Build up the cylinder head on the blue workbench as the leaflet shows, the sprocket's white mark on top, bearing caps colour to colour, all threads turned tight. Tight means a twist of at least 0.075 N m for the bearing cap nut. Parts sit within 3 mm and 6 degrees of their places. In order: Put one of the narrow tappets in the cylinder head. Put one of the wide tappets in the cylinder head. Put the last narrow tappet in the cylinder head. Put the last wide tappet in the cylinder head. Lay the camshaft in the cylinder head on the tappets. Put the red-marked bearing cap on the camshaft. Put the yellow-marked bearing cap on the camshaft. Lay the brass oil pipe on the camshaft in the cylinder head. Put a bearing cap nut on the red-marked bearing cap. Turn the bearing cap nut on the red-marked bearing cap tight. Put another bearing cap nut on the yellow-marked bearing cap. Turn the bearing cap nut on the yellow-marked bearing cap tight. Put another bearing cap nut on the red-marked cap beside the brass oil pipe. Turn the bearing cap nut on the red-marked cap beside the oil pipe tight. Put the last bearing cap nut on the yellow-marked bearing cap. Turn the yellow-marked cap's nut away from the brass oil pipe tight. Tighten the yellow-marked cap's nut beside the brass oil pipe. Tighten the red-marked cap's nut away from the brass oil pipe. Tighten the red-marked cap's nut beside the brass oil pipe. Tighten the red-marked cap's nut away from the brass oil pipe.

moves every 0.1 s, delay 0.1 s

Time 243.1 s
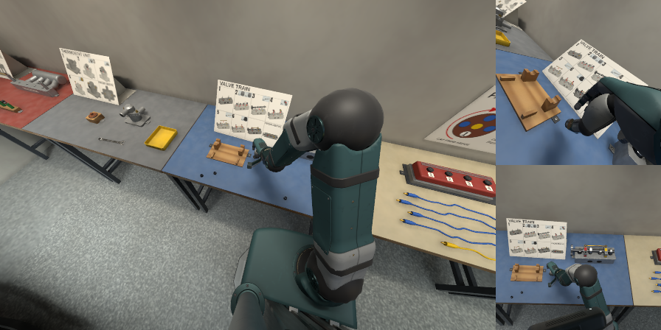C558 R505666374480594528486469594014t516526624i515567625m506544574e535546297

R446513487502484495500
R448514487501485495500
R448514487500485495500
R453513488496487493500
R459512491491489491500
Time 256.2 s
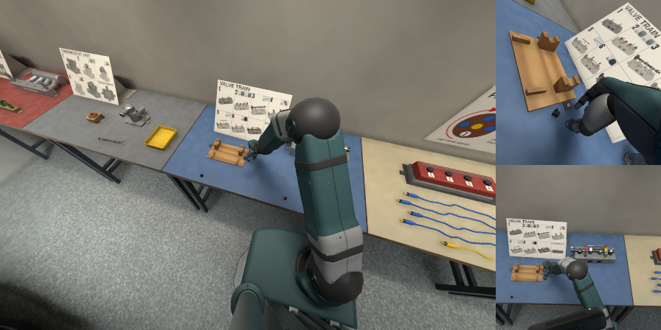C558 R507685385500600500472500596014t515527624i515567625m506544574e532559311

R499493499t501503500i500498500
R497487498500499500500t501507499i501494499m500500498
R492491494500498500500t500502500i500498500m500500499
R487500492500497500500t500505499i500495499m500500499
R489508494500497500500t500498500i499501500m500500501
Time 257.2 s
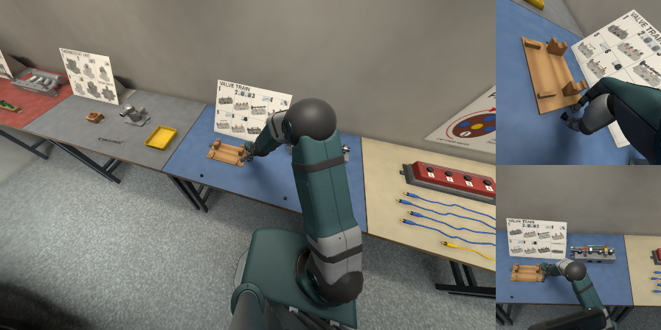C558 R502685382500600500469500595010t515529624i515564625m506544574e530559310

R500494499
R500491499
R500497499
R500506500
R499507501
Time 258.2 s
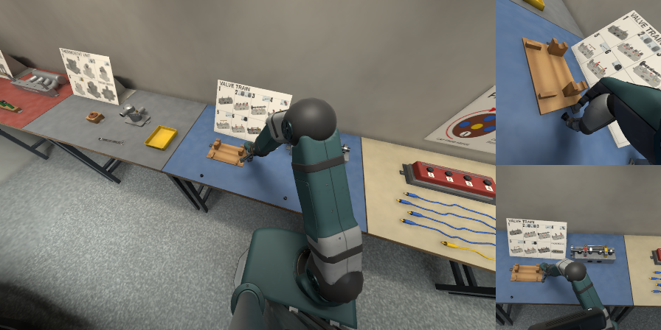C558 R502685382500600500468500595010t515529625i515564625m506544574e530558310

R501491500
R501498500
R500507500
R500508500
hold
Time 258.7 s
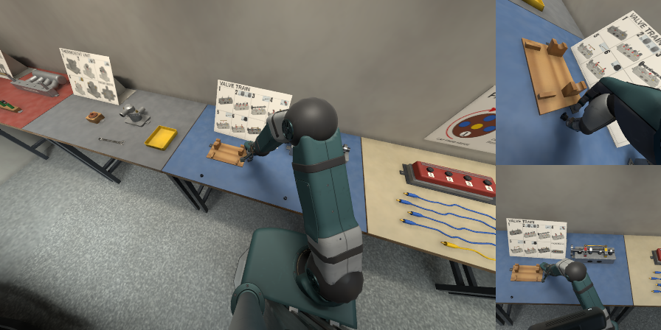C558 R502685382500600500468500595010t515529625i515564625m506544574e530558310

R501500500501499500500
hold
R500500500500500500500
R500499500
R500494500
R499491500
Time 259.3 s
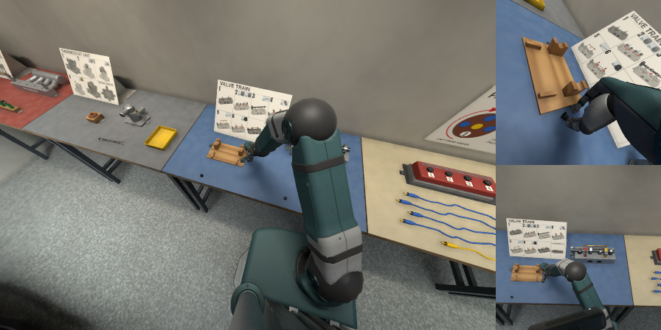C558 R502685382500600500468500595010t515529625i515564625m506544574e530558310

R499497500
R500506500499501500500
R500508500
R500503500500500500500
hold
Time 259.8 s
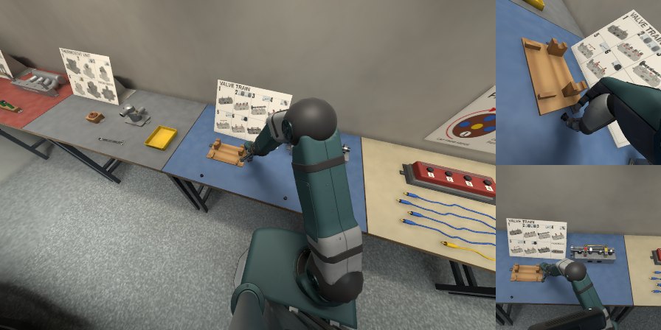C558 R502685382500600499469501595010t515529625i515564625m506544574e530558310

hold
R500505500
R500511500
R500514500
R500514500
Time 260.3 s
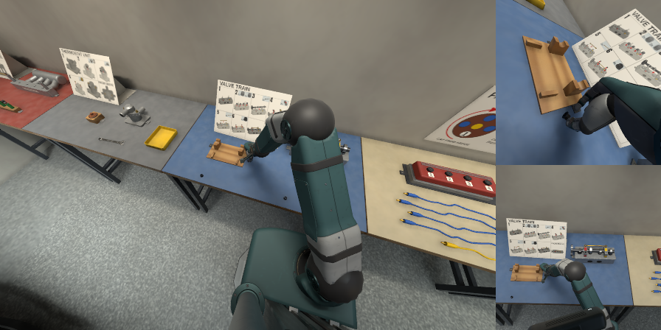C558 R502687382500600500468500595010t515529625i515564625m506544574e529560311

R500512499
R500508500
R500504500
hold
hold
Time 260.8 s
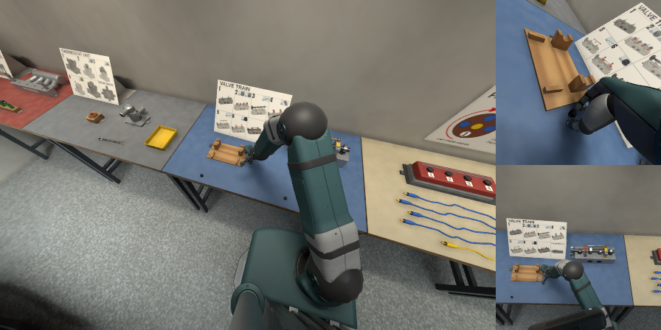C558 R502692382500600500468500595010t515529625i515564625m506544574e528563314

Rt500506500i500497501
hold
Rt500506500i501495500
Rt500505500i501493500
Rt499501500i500496500
Rt500504498i500495498
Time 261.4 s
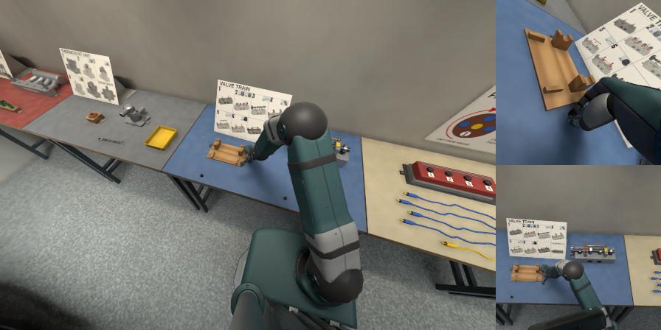C558 R502692382500600500468500595003t515534625i516561626m506544574e528563314

Rt501509497i501491497m500500497
Rt502512496i502490496
Rm500500497
Rt501512496i502490496m500500497
Ri501490497m500500497
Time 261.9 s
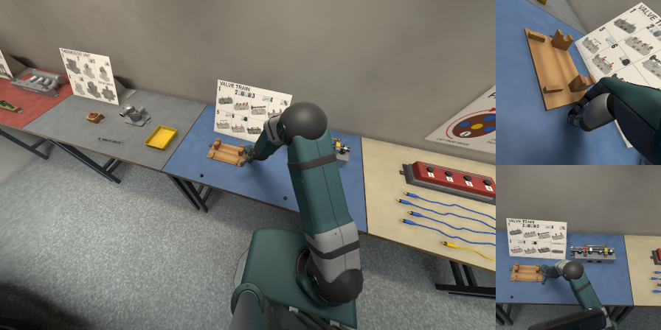C558 R502692382500600500468500595001t516535624i516559625m506544571e528563314

Rm500500497
hold
R501498500t501511497m500500497
R502489500501500500500
R505480500502501501500
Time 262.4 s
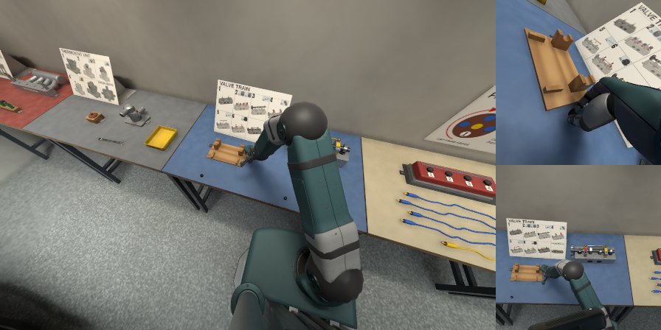C558 R502692382500600500468500595001t516536624i516559626m507544567e528563314

R514475500506503502500m500500497
R523475501511504503500
R528477501515505504500
R530480501516506504500
R536481502515507504500
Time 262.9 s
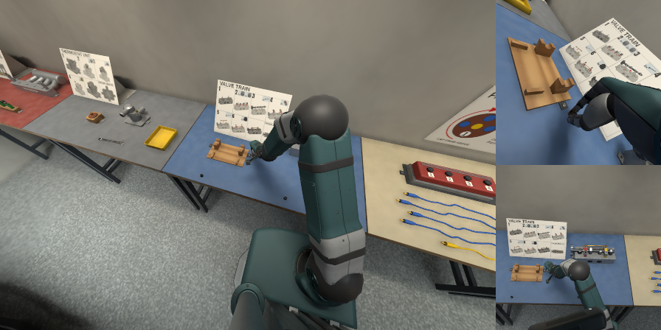C558 R510680382496599515474485595001t516536624i516559626m507544563e534555308

R542480503512509503500
R546479504507510501500
R549479505503510500500
R550480506500510499500
R551481506500511499500
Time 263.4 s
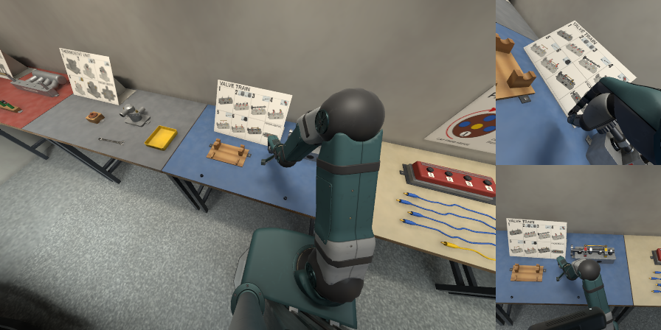C558 R531669385496594533490467594001t516536624i516559626m507544563e544549304

R552482506500511500500
R553483506500511500500
R553483506500511499500
R553484506500510499500
R553486506500510499500
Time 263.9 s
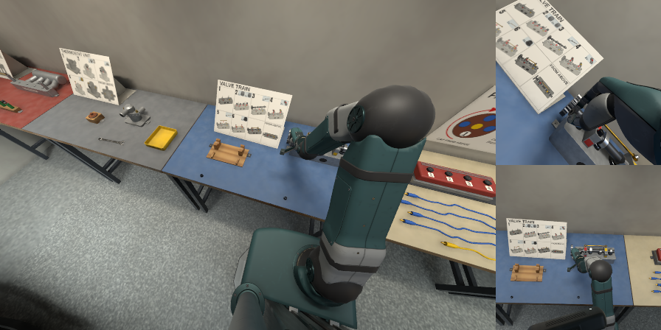C558 R557660388502594533508467594001t516536624i516559626m507544563e554544297

R554486506500510499500
R555487506501510500500
R555488505501510500500
R554490505499510500500
R554491506497509500500
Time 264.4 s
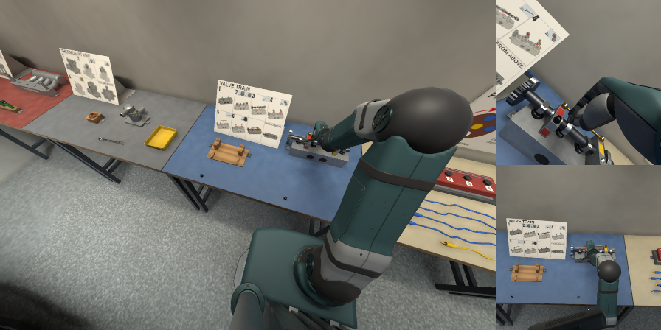C558 R585653391509594532525467591001t516536624i516559626m507544563e562544295

R549493506492508502500
R543496506487507505500
R538498505485506506500
R535500504485505506500
R531505504488504505500
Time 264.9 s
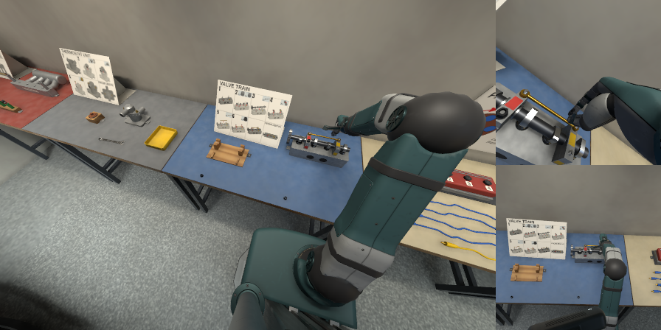C558 R608650394506599515539484591001t516536624i516559626m507544563e570547297

R527510504491504504500
R518514502495503503500
R509515500498501501500
R503510499
hold
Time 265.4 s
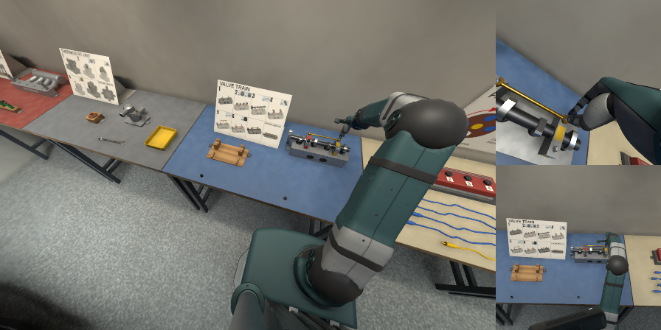C558 R619655395500600500545500589001t516536624i516559626m507544563e576554302

hold
R501500500500500500500
hold
R500500500
R499501499
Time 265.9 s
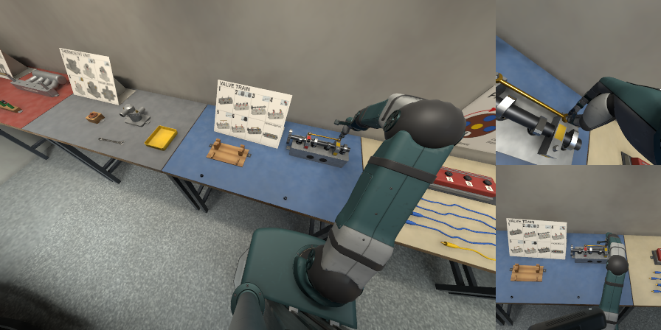C558 R619657395500600500545500589001t516536624i516559626m507544563e577554303

R499502498
R500503498
R500504499
R500505500
R500505500
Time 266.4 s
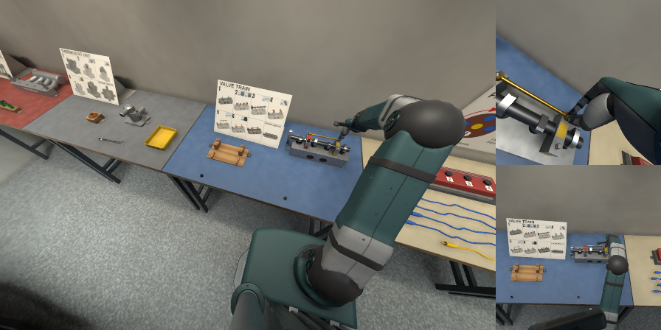C558 R619658395500600500545500589001t516536624i516559626m507544563e577554303

R500504500
hold
R500500500
hold
hold
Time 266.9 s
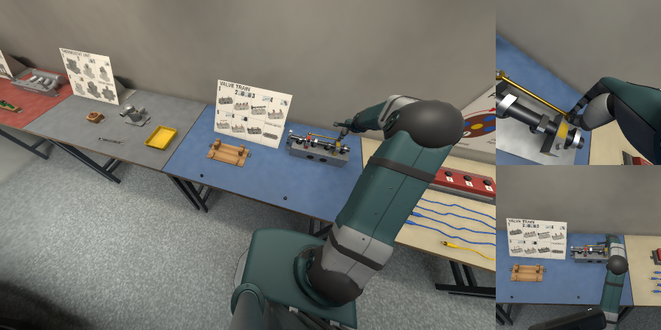C558 R619658395500600500545500589001t516536624i516559626m507544563e577555303

hold
hold
R501501500
hold
R500502500
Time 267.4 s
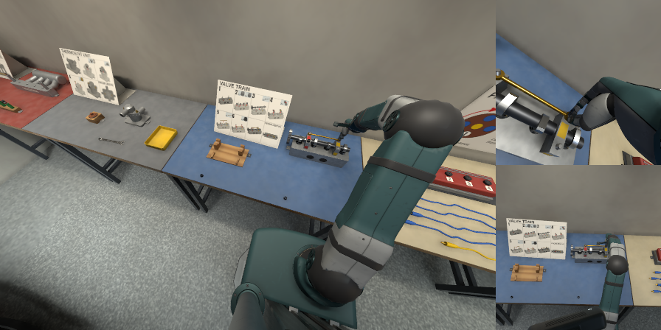C558 R619658395500600500545500589001t516536624i516559626m507544563e577555303

R500504500
hold
hold
hold
R500499500
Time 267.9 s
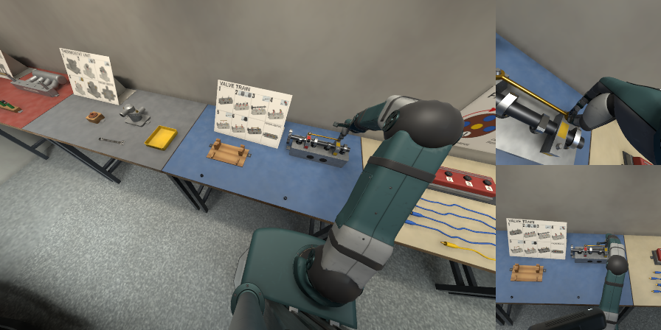C558 R619659395500600500545500589001t516536624i516559626m507544563e577555304

R500496500
R501496500
hold
R500499500
hold
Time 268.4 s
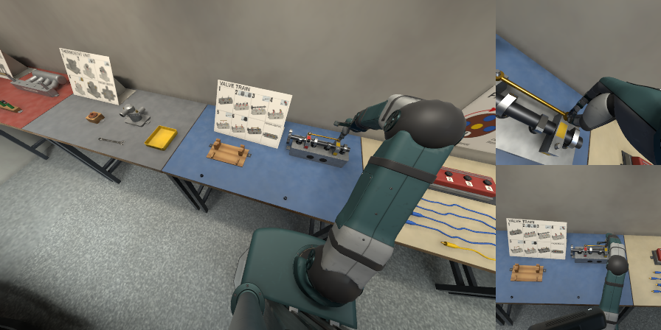C558 R619658395500600500545500589001t516536624i516559626m507544563e577554303

hold
R499500500500501501500
hold
R500501500
R500502500
R500504500
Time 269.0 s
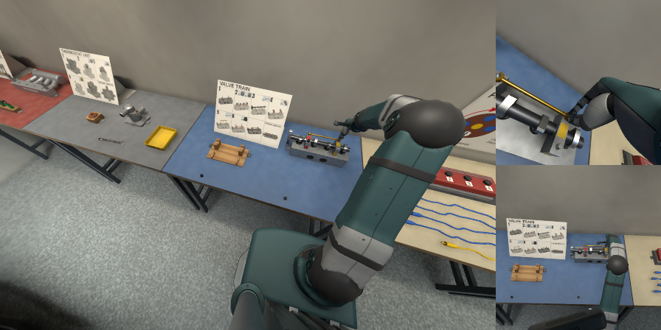C558 R619658395499600500546501589001t516536624i516559626m507544563e577554303

R500504500
R500503500
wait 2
R500503500
hold
R500502500
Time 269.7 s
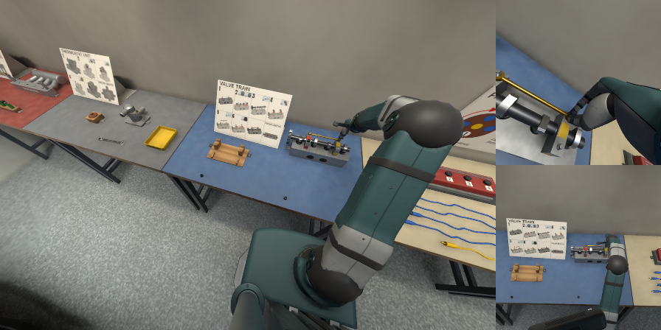C558 R619659395499600500546500589001t516536624i516559626m507544563e577555304

R500501500500500500500
R501501499
R500501499
R499500500
hold
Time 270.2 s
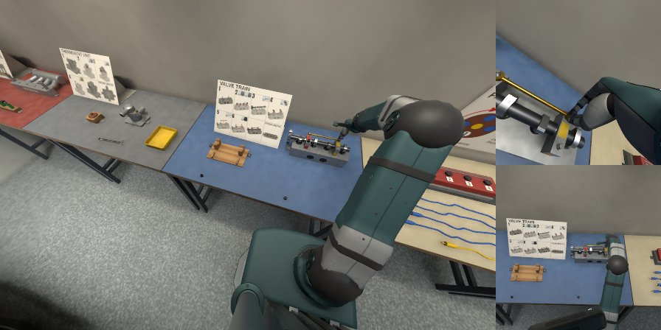C558 R619658395499600500546500589001t516536624i516559626m507544563e577555303

R499502500
hold
R500502500
R500503500
hold
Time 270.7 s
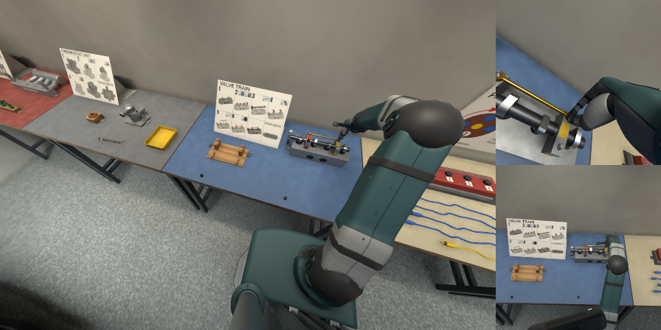C558 R619659395499600500546500589001t516536624i516559626m507544563e577555304

R500501501
R501501501
R501501501
R502500500
hold
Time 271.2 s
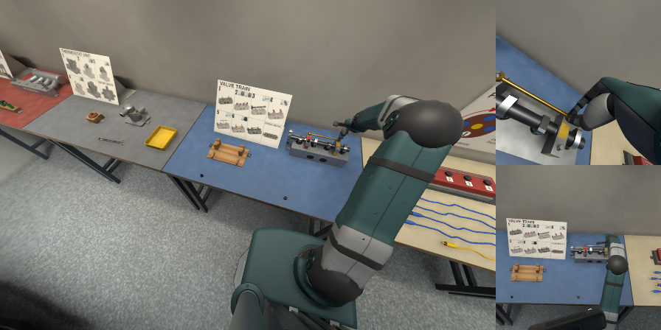C558 R619659395499600500546500589001t516536624i516559626m507544563e577555304

R502500500
R501499499
R501500498
R500501499
R500502500
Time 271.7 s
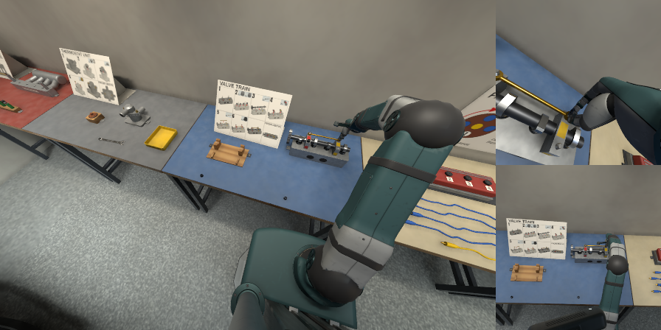C558 R619658395500600500546500589001t516536624i516559626m507544563e577555303

R500503500
R500504500
R500503500
hold
R500502499
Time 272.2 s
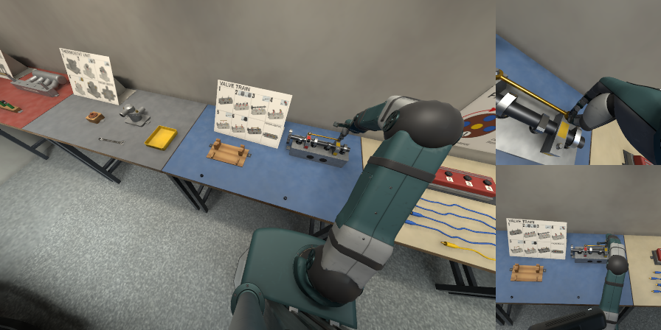C558 R619659395500600500546500589001t515536624i516559626m507544563e577555304

R500502499
R500502500
R500503500
R500503500
hold
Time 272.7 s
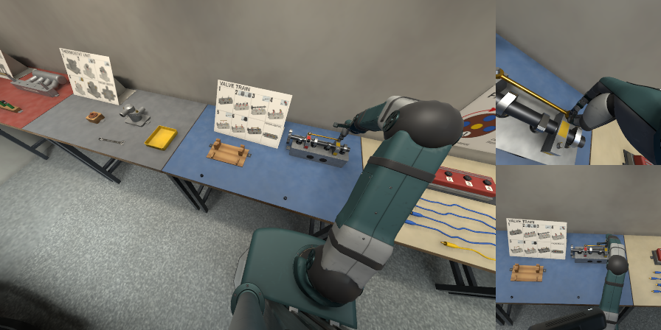C558 R619659395500600500546500589001t515536624i516559626m507544563e577555304

R500504501
R500504500
R500503500
hold
Rt500505499i501493498m500501500
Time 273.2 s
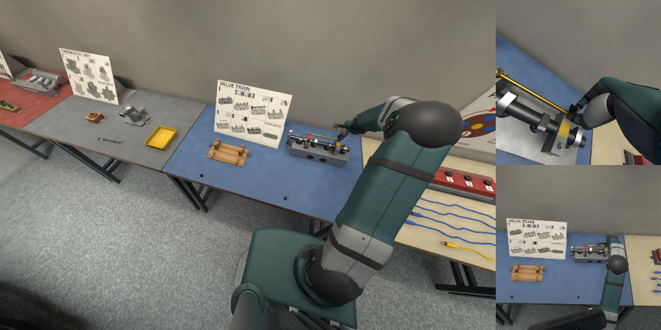C558 R619660394500600500546500589000t516540623i516556625m507544563e577555304

R500503500t500502499i501495498m500501501
Rm500500502
R500504499500500500500m500500503
hold
hold
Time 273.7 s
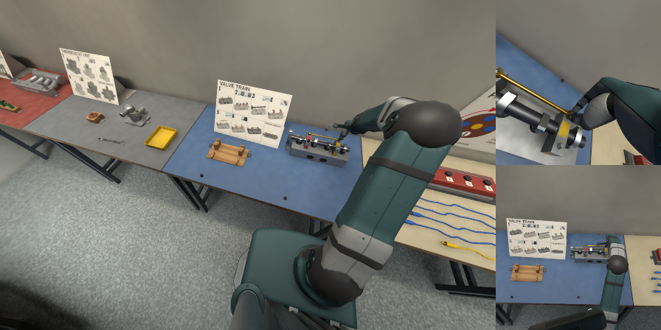C558 R619660395500600500546500589000t515540623i516556625m507544565e578555304

hold
R500500500
hold
hold
hold
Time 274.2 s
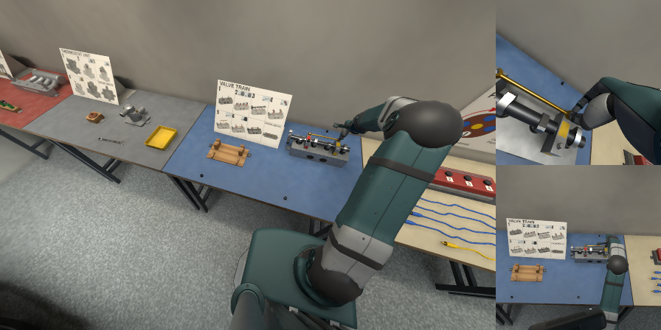C558 R619660395500600500546500589000t515540623i516556624m507545566e577555304

hold
R500494500
R500486500
R500479500m500499501
R500476500t500503499i500497499m500499500
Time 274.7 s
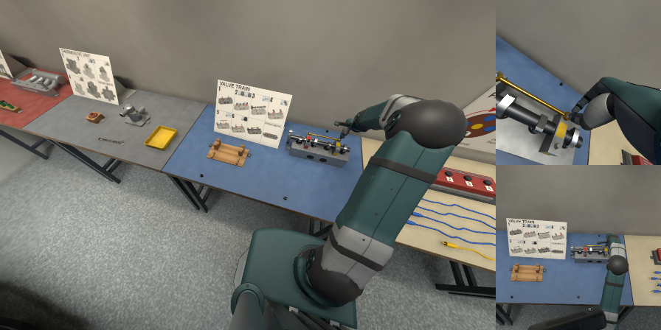C558 R619656394500600500546500589000t516541623i517553624m507545566e577554303

R500479500t499499502i499501502m499499508
R500488500
Rt500501501i500499501
Rt500501500
R500499500t501505498i501494498m500500499
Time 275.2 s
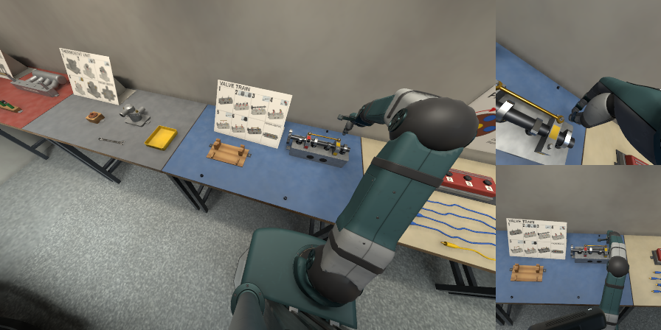C558 R619649394500600500546500589000t515540624i516554626m506543574e575551300

R500495500t501509497i502491497m501500497
R501493500t501510497i502490497
Rt500503499i500497499m500500497
R500499500i500497499m500500497
Rm500500497
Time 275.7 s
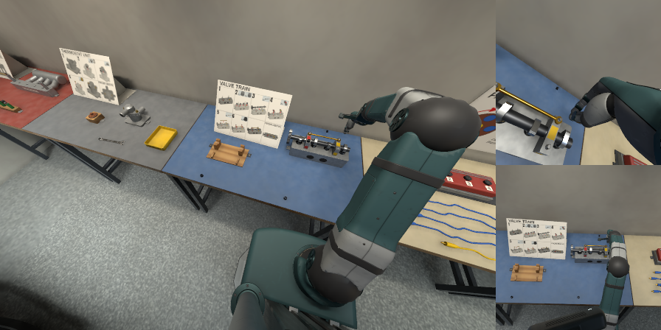C558 R620648394500600500546500589000t515541624i517553625m506543570e575550299

hold
Ri500498499
Rt500495501i500509502m500499506
Rt500478503i499525503m499501525
Rt500462503i502538502m498529550
Rt501459500i503536499m498552548
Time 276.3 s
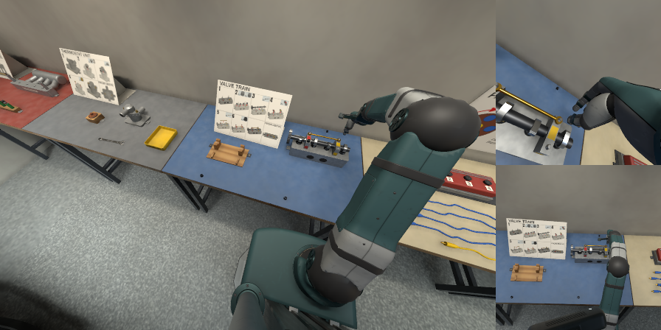C558 R620648394500600500546500589012t515529626i516569628m506542586e575550299

Rt501467496i505523497m499558528
Rt500481496i504516496
Ri502510497m500518500
hold
R500500502
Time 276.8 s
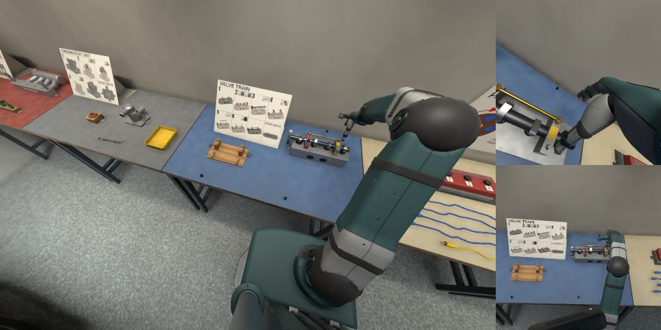C558 R620648394500600500546500589096t515489623i521602625m504605625e575550299

R502501510500499500500t500499500
R503503520500498500500
R504508531500497499500
R504514537500496498500
R503522540500495498500
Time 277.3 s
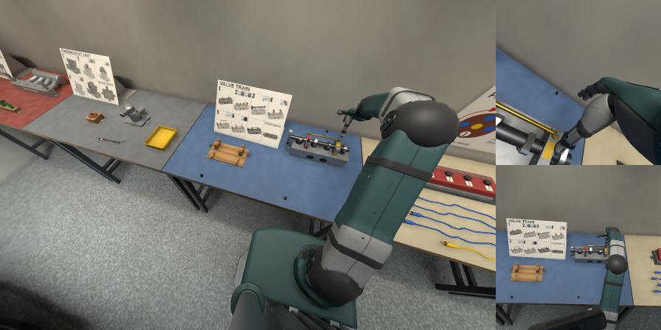C558 R621650404501600500543500590096t515488623i521603625m504606625e577556305

R502529540500494497500
R501536536500494497500
R501540531501494496500
R500542523501495496500
R500542517501496497500
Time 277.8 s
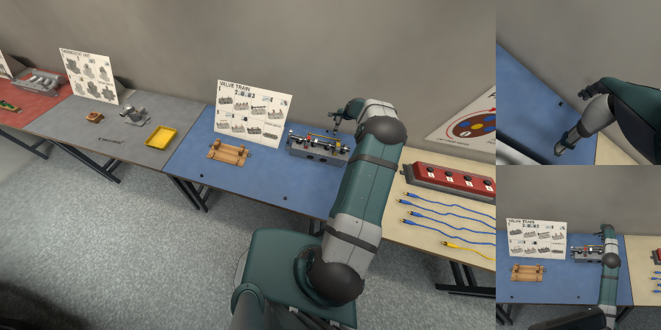C558 R622667422506600499533499594096t515488623i521603625m504606625e581577319

R500538510501497498500
R500533505
R500525502
R499519501
R500511501
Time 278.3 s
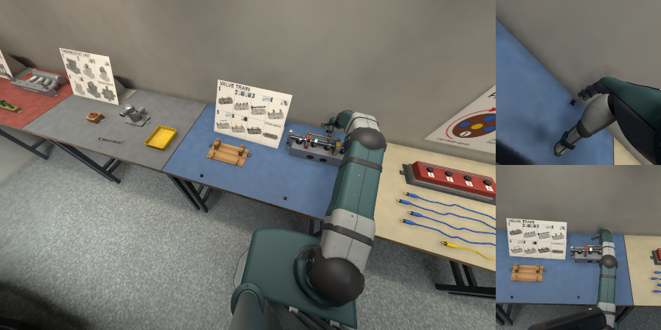C558 R622684426508600500530498595096t515488623i521603625m504606625e582592325

R500504500
hold
hold
hold
R501502502
R501503503
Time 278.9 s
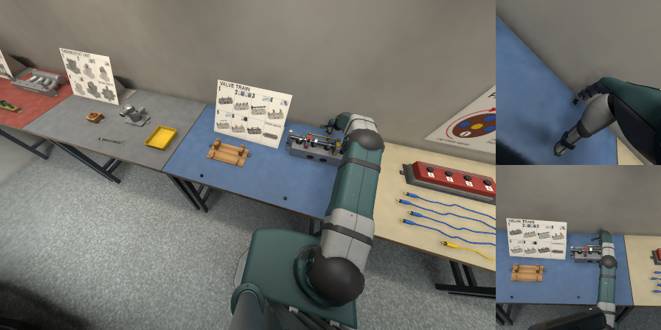C558 R622686427508600500530498595096t515488623i521603625m504606625e582594326

R501505503499499500500
R501504503
R500505502
R500505501
R500506500
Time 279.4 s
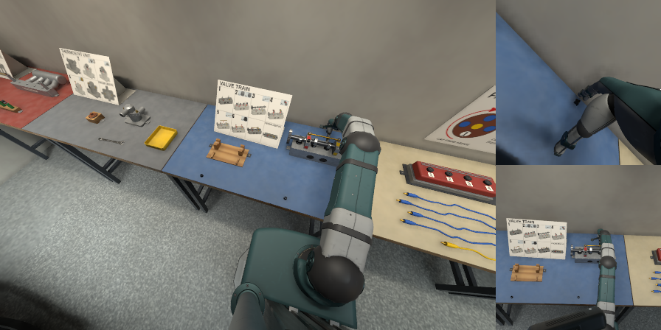C558 R623688428508600499529498596096t515488623i521603625m504606625e582598327

R501506500
R500506500
R500506500
R500505500
R500504500
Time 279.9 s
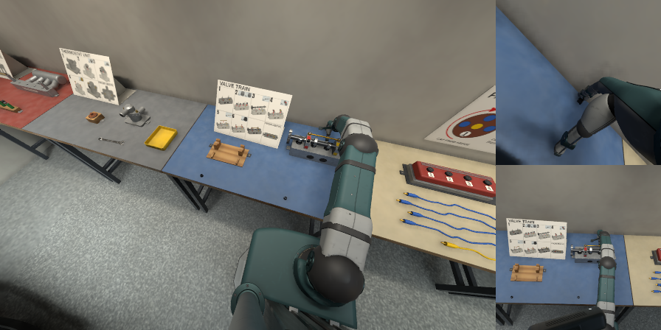C558 R623691428508600499529498596096t515488623i521603625m504606625e583600327

hold
R500500500
hold
Rt500504501i500498500m500498500
Rt500514501i500489500m500488500
R500500500501500500500t500513501i500490500m500488500
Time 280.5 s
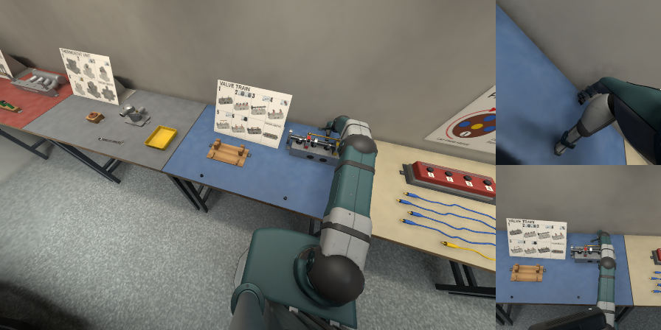C558 R623692428508600499529498596096t515490623i521600626m504605625e583601327

Rt500512501i500492499m500488500
Ri500491499m500488500
Rt500506499i500489500m500488500
R501500501t500509499i500488500m500488500
Rt501510500i500488500m500488500
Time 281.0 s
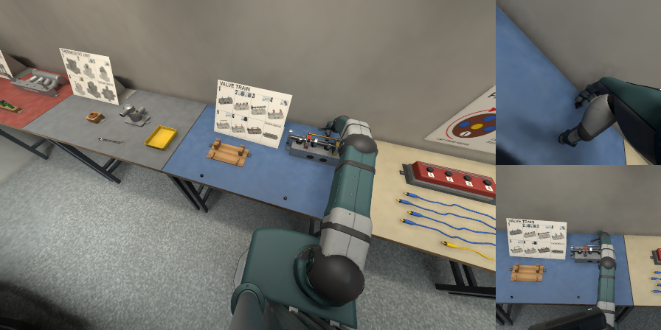C558 R623692428508600500529498596065t515503625i521583625m504584625e583600327

Rt501511500i500488500m500488500
Rt500511500i500495500m500495500
Rt500511500i500495500m500495500
Rt500510500
Rt500501500i500496500
